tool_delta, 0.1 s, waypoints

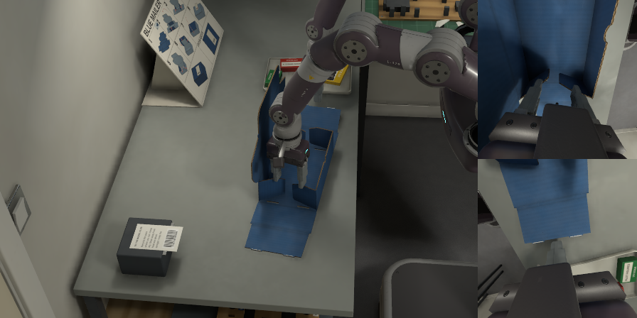R 146 1268 1600, -2 99 -11, -96 1 28, 0. L 44 1240 1238, 2 100 -2, 89 -3 -45, 58. Base. Camera 1321, -5 68 73, 100 7 0

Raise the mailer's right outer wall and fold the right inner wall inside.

R487501528500513500500 L496507511495500499501 B500500500
